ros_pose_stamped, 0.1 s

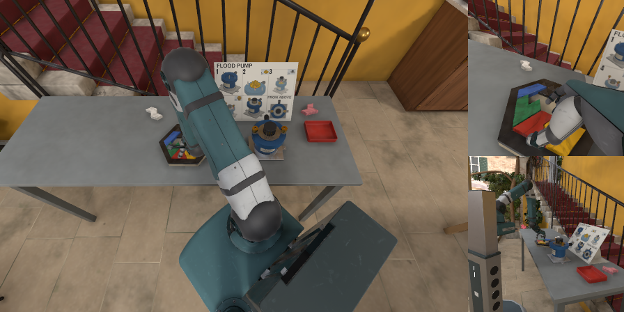R 567 -46 71, 33 36 -87, 74 -67 0, 47, tips 15 4 124, 15 89 125, 6 44 73. Base. Head -41 57. Camera -8 127 853, 40 -36 -84, -66 -75 0
pose: {position: {x: 0.5671, y: -0.0460, z: 0.0706}, orientation: {x: -0.884, y: -0.392, z: -0.231, w: 0.104}}
gripper: {position: 0.0474}
thumb: {thumb_x: 0.0153, thumb_y: 0.0041, thumb_z: 0.1245}
index: {index_x: 0.0145, index_y: 0.0894, index_z: 0.1251}
middle: {middle_x: 0.0061, middle_y: 0.0436, middle_z: 0.0733}
base: {forward: 0.0000, left: 0.0000, turn_left: 0.000}
head: {pan: -0.724, tilt: 1.001}

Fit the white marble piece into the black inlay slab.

pose: {position: {x: 0.5671, y: -0.0459, z: 0.0785}, orientation: {x: -0.885, y: -0.392, z: -0.230, w: 0.104}}
gripper: {position: 0.0473}
thumb: {thumb_x: 0.0153, thumb_y: 0.0039, thumb_z: 0.1245}
index: {index_x: 0.0146, index_y: 0.0893, index_z: 0.1251}
middle: {middle_x: 0.0061, middle_y: 0.0437, middle_z: 0.0743}
base: {forward: 0.0001, left: 0.0000, turn_left: 0.000}
head: {pan: -0.721, tilt: 1.001}
